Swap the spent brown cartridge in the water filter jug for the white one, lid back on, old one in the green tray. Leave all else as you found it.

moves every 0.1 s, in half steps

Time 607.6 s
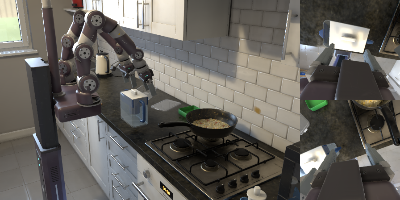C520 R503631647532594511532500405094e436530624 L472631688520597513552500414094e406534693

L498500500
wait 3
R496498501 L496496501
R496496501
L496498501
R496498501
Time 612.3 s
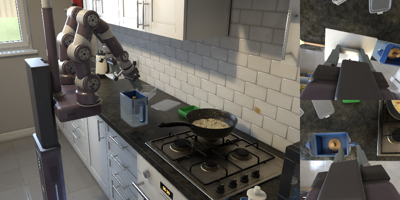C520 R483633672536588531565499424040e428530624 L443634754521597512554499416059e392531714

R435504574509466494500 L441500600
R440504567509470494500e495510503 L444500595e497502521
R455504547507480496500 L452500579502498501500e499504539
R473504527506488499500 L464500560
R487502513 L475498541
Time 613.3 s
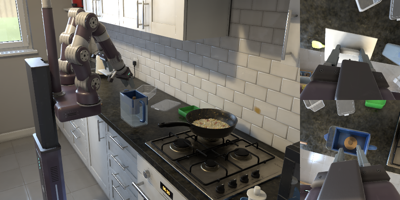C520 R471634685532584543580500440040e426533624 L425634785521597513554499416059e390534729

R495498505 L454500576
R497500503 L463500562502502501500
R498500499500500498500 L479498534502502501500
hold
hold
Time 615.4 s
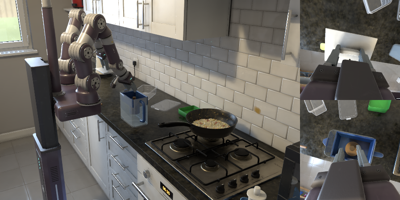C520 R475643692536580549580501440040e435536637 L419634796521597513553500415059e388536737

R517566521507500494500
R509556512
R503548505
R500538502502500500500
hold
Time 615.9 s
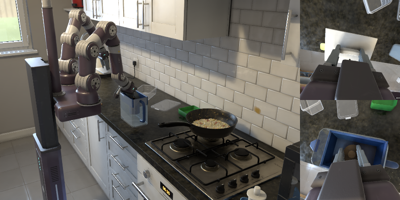C520 R478658696538577551580500440040e445546651 L419634796520597513553500415059e388537736

R499504496
hold
R499498496500500500460
hold
hold
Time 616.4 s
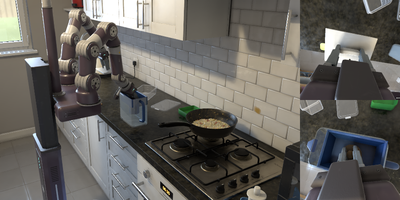C520 R478658695538577551580501440021e446547651 L419634796520597513553500415059e388537737

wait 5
R501500496
hold
hold
hold
R501476496
R501450496
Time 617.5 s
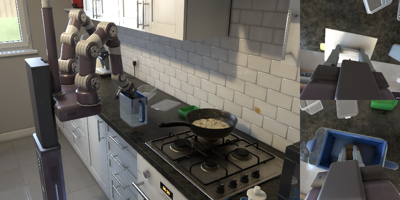C520 R479657695538577551580501440021e445546650 L419634796520597513553500415059e388537737

R501422496
R501404496
R501390496500502498500
R505390497e449450430 Le500502500
R530402505502506500500e472460457 Le500504500
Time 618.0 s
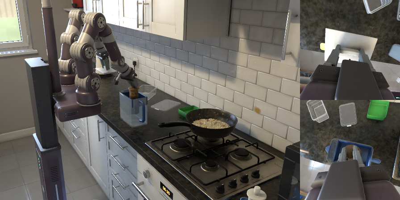C520 R479633695538577551580501440021e433533633 L419634796520597513553500415059e388537737

R560424513502512500500
R591458520500516498500
R608484522500518498500
R616502523500518500500
R616510521500516500500
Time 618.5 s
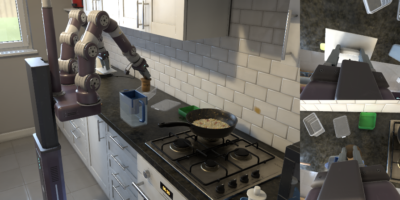C520 R500624701544578546571501430021e440532638 L419634796521597513553500415059e388537736

R613522519500514498500
R609536518501512498500
R600550516500512500500
R596558517499510502500
R592564518499510502500
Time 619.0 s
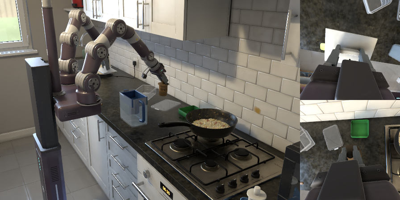C520 R527635708547579539564501423021e460545651 L419634796521597513553500415059e388537736

R588564519500508500500
R590566518500508500500
R588564517498508500500
R586562517498506500500
R580558517500506500500
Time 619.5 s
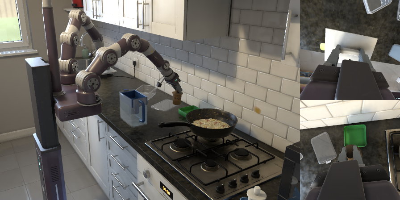C520 R551652714547581534558500419021e477566660 L420634796520597513553500415059e388537736

R564546512500504500500
R543532507500504500500
R523516503
R511506502
R504500499
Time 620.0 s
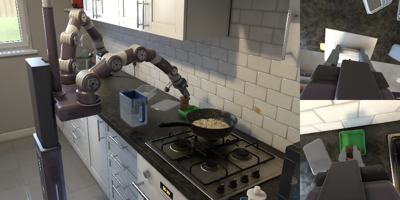C520 R561660716548582533556501417021e484579662 L419634796520597513553500415059e388537736

R501498498
hold
R500498498
hold
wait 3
R516502507501500498500
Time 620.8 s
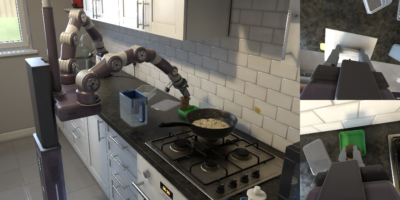C520 R562660716548581533556501417021e484580663 L419634796520597513553500415059e388537736

R535510517504500493500
R546524522506502492500
R544534521506502492500
R530538514
R513538505503500495500
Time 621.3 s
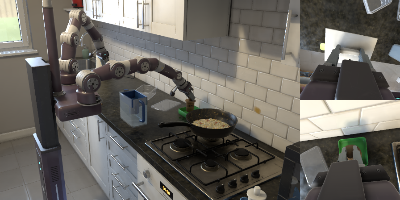C520 R572667722552578535556501417021e488597665 L420634796520597513553500415059e388537736

R502534500
R497532497501500498535
R497518497
hold
hold
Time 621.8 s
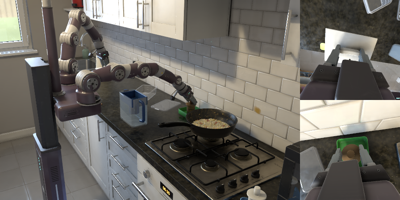C520 R572673722553576536556501417056e488603665 L419634796521597513553500415059e388537736

hold
hold
hold
R494476493
R493444487
R496418464499504502500
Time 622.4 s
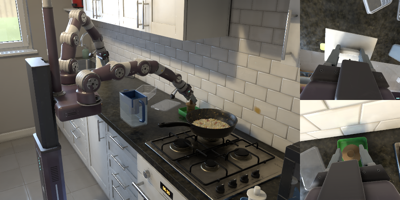C520 R572668721553577536556501417056e488597664 L420634796520597513553500415059e388537736

R495422433497508505500
R501436405497514505500
R507458388497516505500
R509472381496518507500
R511474376496518507500
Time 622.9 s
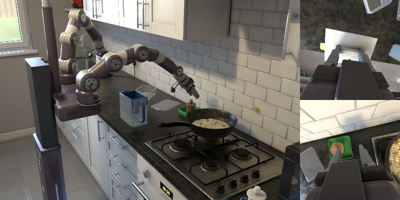C520 R572654698554579528546501411056e487576654 L419634796520597513553500415059e388537736

R511474378497520507500
R509472377497520507500
R509472379496520507500
R507472379496522507500
R509474377497522507500
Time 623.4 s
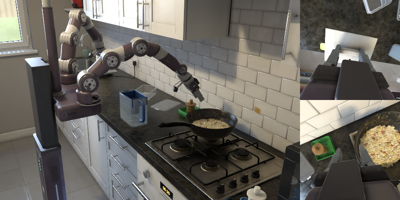C520 R575648668554583517530500405056e487565640 L419634796520597513553500415059e388537736

R508474381497522507500
R507478398497518507500
R505482423497514505500
R502488454499508502500
hold
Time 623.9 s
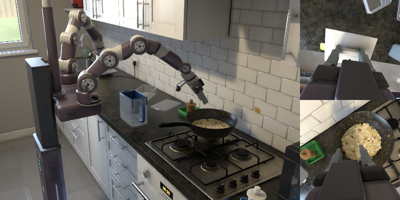C520 R577643646552585509517500401056e487561631 L420634795520597513553500415059e388537736

hold
hold
hold
hold
R496498499
hold
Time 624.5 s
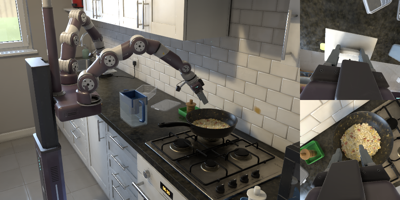C520 R577643646552585509516500401056e487561631 L420634796520597513553500415059e388537736

hold
hold
B500497500
B499488501
B499475501
B498462502
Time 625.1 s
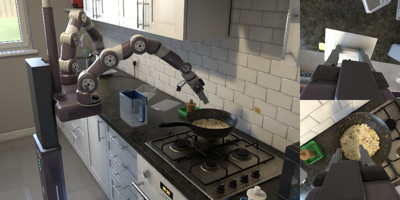C520 R578643644552585508516499401056e489561627 L421635793521597512553500415059e390537732

B498451502
B497442503
B497436503
B497435504
B497436503
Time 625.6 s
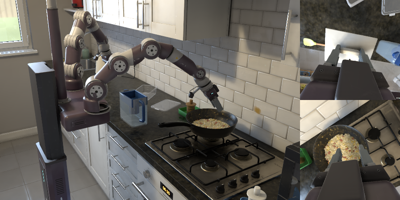C520 R593643617552585509517500402056e503561601 L434634765520597513554500416059e403537706

B497439503
B497447503
B498456502
B498469501
B499482501
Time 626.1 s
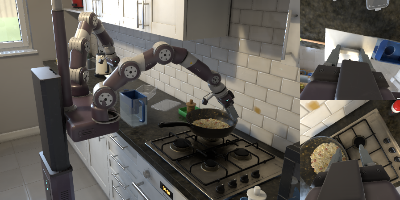C520 R606644596551585510518501402056e515561580 L445634742520597514554501416059e415537683

hold
hold
hold
R499498496
hold
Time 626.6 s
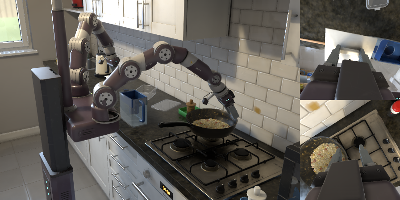C520 R605643596552585510518500402056e516561578 L445634742520597513555500416059e415537682

hold
hold
hold
hold
hold
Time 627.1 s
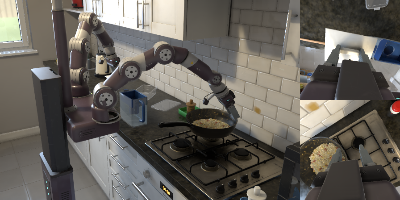C520 R606643596552585510518500402056e516561578 L445634742520597513555500416059e415537682

R493500471500504500500
R488502439500510500500
R482504412500516500500
R480504396500520500500
R478506388500520500500
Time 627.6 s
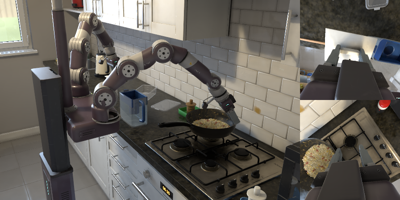C520 R603644580552585505508500400056e514558572 L445634742520597513555500416059e415537682

R478508388500520500500
R478508388500522500500
R478510388500522500500
R478510388498522499500
R478512388498522499500
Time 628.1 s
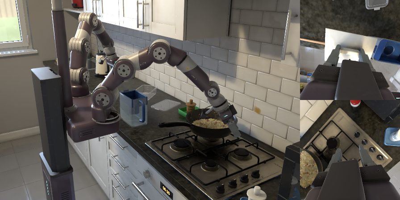C520 R598647551553585495490500401056e512556560 L445634742520597513555500416059e415537682

R476516388500524498500
R476520388500524498500
R478526388499522496500
R479528390497520497500
R477530390497522497500
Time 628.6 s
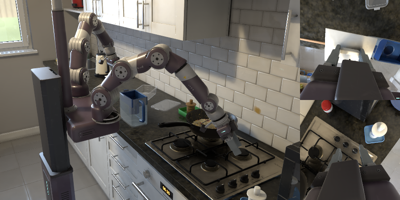C520 R592653523553583484470500404056e512559548 L445634742520597513555500416059e415537682

R477530392497522497500
R478530396497520495500
R479528402497518495500
R485518425499514496500
R488512447500510498500
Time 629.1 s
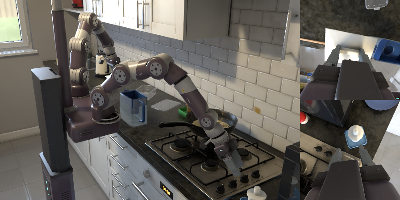C520 R588661499552582474455500411056e512566536 L445634741520597514555500416059e415537682

R493504469
R494502485498502499500
R496498493
R497498495
hold
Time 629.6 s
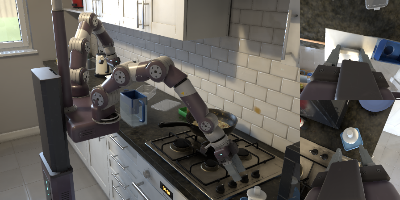C520 R587662494552581472453500412056e512568534 L446634742520597514555500416059e415537682

hold
hold
R496498501
hold
R505502495
R521508485500502500500
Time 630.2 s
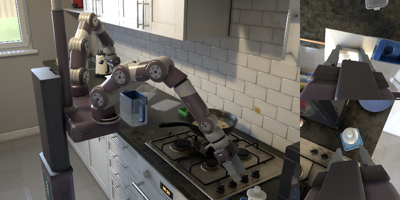C520 R587662494552581472453500412056e513569534 L445634742520597514555500416059e415537682

R539516473
R553524461500502500500
R555528461
R546530469
R534528478
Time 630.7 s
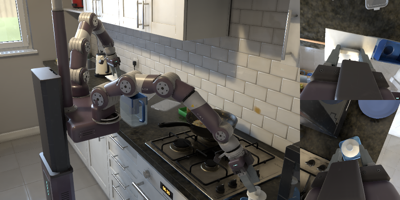C520 R600669486551582472452500412056e519585530 L446634741520597514555500416059e415537682

R523524484
R514516491
hold
hold
hold
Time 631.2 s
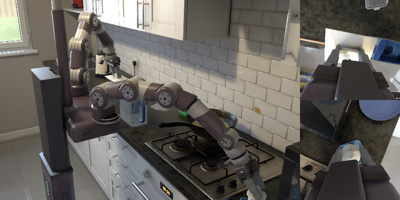C520 R604673483551581472452500412056e521593529 L446634741520597514555500416059e415537682

R498498500500500498460
R498498500500500500460
R496498501500500500461
hold
hold
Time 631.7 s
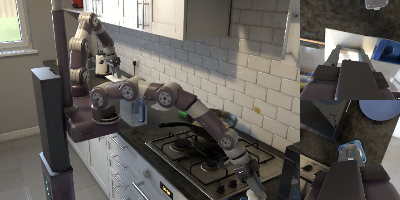C520 R604673483552581472452500412021e521592529 L446634741520597514555500416059e415537682

hold
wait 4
R498468500
R497436503
R491406514
R482398531500498500500
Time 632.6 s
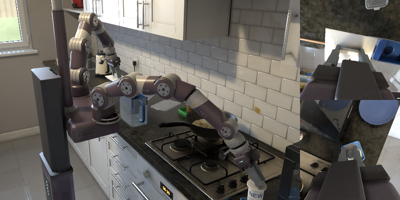C520 R603660485552581472452500412021e519584530 L446634741520597514555501416059e415537682

R471404554500494500500
R461420573500490500500
R456436586500488502500
R456442592500488502500
R454446593502488501500
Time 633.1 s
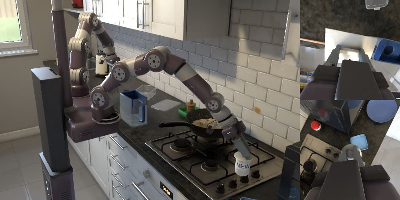C520 R593642505554581476460499408021e510560541 L446634742520597514555501416059e415537682

R452448593502486501500
R452448593502486501500
R452448595500484500500
R450452596500484500500
R449454598500482502500
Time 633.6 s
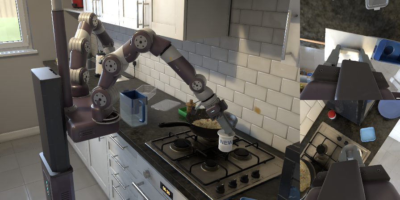C520 R581630529557580483472500404021e496543553 L445634742520597514555500416059e415537682

R449462600502482501500
R447470600502480501500
R445478601500478502500
R443484601500476500500
R442490604502476500500
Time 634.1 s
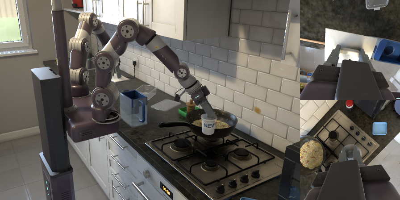C520 R567624555559580494490499400021e481535563 L445634742520597514555500416059e415537682

R440492604502474501500
R442494606500472502500
R440496606500472502500
R440496606502470501500
R438496607502468500500
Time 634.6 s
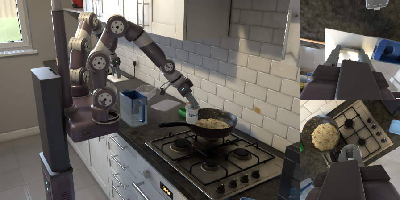C520 R553623581558581508515500401021e468531568 L445634742520597513555500416059e415537682

R436496607502466500500
R434496607500466502500
R432496606500466502500e477486507 Le500502500
R430496604502464501500
R425498603502462500500
